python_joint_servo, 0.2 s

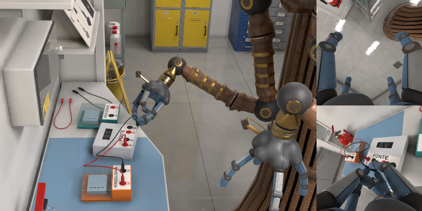R joints 60 -23 -27 133 41 -86 119, 545 -232 139, 72 43 -55, -47 -28 -84, 0, tips 0 34 120, 11 0 178, 0 37 179, -10 0 178. L joints -76 -63 102 144 82 -113 106, 372 455 317, 9 -5 -99, -31 -95 2, 195, tips 0 110 179, 110 0 179, 0 -110 179, -110 0 179. Torso joints 486. Base. Camera 948 1250 1127, -27 -81 -52, -96 29 3
right.servo_j([1.043, -0.400, -0.467, 2.320, 0.719, -1.502, 2.083])
right.gripper.move(0.000)
right.move_thumb(0.000, 0.034, 0.120)
right.move_index(0.011, 0.000, 0.178)
right.move_middle(0.000, 0.037, 0.179)
right.move_ring(-0.010, 0.000, 0.178)
left.servo_j([-1.325, -1.094, 1.786, 2.505, 1.426, -1.971, 1.853])
left.gripper.move(0.195)
left.move_thumb(0.000, 0.110, 0.179)
left.move_index(0.110, 0.000, 0.179)
left.move_middle(0.000, -0.110, 0.179)
left.move_ring(-0.110, 0.000, 0.179)
torso.move(0.486)
base.move(0.000, 0.000, 0.000)

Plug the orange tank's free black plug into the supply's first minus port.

right.move_thumb(0.000, 0.034, 0.122)
right.move_index(0.002, 0.000, 0.174)
right.move_middle(0.000, 0.042, 0.179)
right.move_ring(-0.002, -0.001, 0.174)
